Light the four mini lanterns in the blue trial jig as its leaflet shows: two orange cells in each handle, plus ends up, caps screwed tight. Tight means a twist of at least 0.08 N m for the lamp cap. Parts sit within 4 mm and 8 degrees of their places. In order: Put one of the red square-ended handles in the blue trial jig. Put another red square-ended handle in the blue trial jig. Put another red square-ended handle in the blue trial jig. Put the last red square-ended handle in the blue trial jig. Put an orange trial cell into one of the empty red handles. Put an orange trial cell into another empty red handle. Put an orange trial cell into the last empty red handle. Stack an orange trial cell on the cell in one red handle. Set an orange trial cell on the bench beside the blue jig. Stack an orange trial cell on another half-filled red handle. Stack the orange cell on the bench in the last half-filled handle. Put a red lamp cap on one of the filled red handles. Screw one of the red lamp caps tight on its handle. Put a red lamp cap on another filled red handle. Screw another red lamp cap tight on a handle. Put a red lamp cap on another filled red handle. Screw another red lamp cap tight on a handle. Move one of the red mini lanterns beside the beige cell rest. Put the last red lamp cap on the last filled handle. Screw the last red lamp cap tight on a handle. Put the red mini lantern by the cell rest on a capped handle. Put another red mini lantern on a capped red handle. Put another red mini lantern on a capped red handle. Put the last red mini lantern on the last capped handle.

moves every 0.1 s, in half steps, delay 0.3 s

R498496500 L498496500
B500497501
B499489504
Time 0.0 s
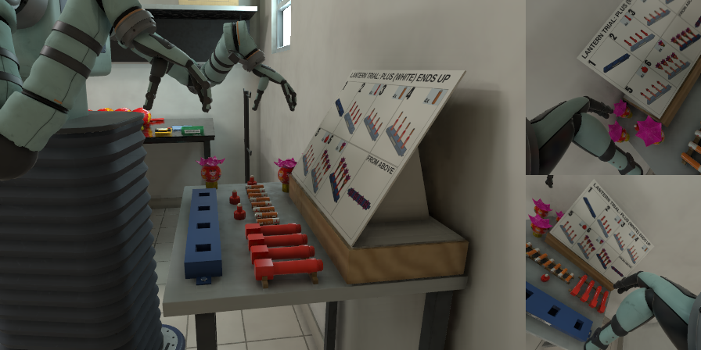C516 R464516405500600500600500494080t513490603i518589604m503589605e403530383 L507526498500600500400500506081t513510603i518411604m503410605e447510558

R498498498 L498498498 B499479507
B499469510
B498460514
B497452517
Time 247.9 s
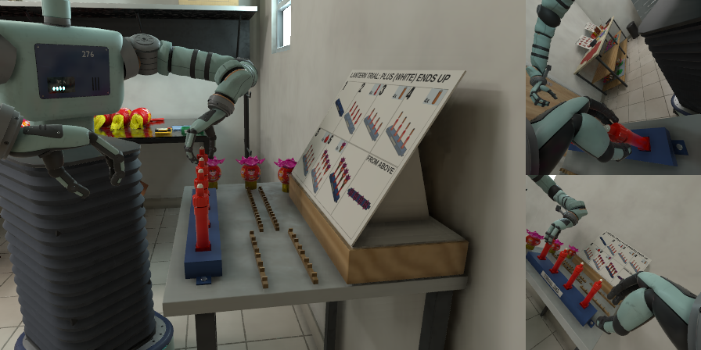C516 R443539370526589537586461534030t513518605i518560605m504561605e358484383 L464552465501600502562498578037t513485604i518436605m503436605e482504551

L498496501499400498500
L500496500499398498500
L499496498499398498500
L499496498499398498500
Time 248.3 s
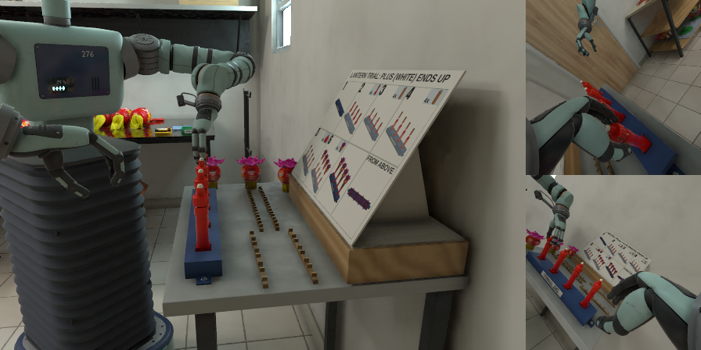C516 R443539370526589537586461534030t513518605i518560605m504561605e358484383 L463552465499600502490498599037t513485604i518436605m503436605e482500558

L499496498500400497500t500496500i500502500m500503500
L500496500502414496500t500491500i500508500m500509500
L500496500502436496500t500488500i500511500m500512500
L498496501500468497500t500499500i500501500m500501500
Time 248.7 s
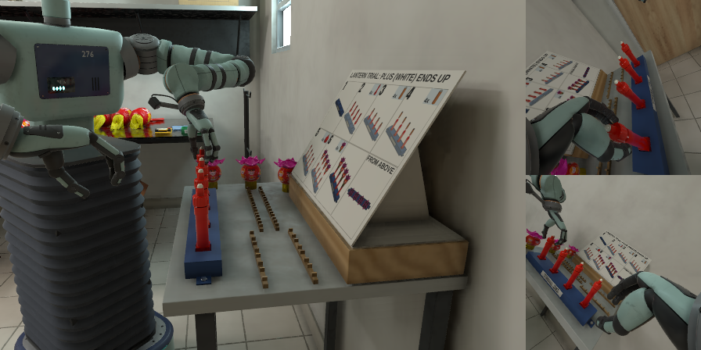C516 R443540370526589537586461534030t513518605i518560605m504561605e358484383 L463552464498600500423499564037t513485604i518436605m503436605e482503547

L500496503502500499500t500495499i500502500m500500499
L498496504502532499500t501488496i499506498m501501498
L498498504500558500500t502482494i499511497m501506498
L501498504498580501500t501484495i499511497
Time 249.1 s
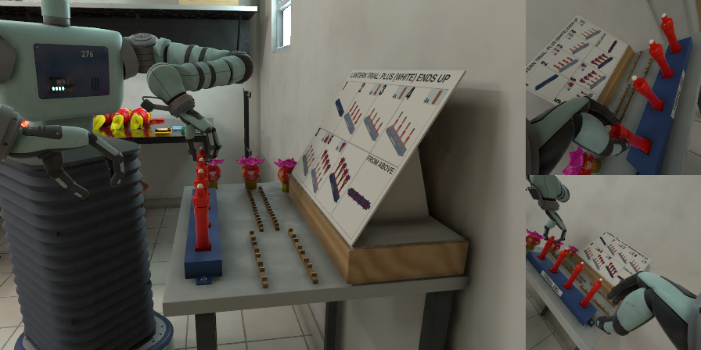C516 R443540369526589537586461534030t513518605i518560605m504561605e358484383 L463552464500600500405500531023t513478605i518442605m503443605e481500534

L501498504498596501500m500505499
L498498504500600500500t501486496i500511497
L498498504500600500500
L500498503498602501500
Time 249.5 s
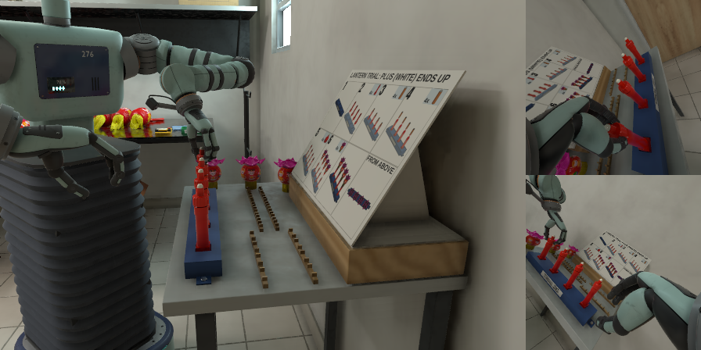C516 R443539370526589537586461534030t513518605i518560605m504561605e358484383 L463552464499600501438499579019t513475604i517443605m504444604e482504550

L500498503497602503500
L501496502497600503500
L501496502498598501500
L500498500500600503500
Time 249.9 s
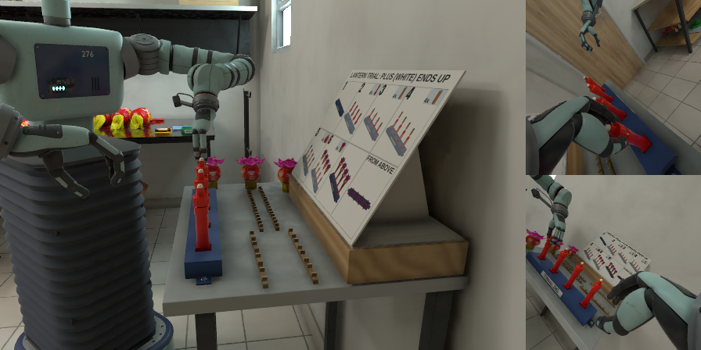C516 R443539370526589537586461534030t513518605i518560605m504561605e358484383 L463553465501600502502498600019t513475604i518443605m503444604e482501558

L498498501500600503500
L498496501501600502500
L498496501500598500500t500490497i500508498m500503499
L498496501500584500500t500497500i500502500m500501500
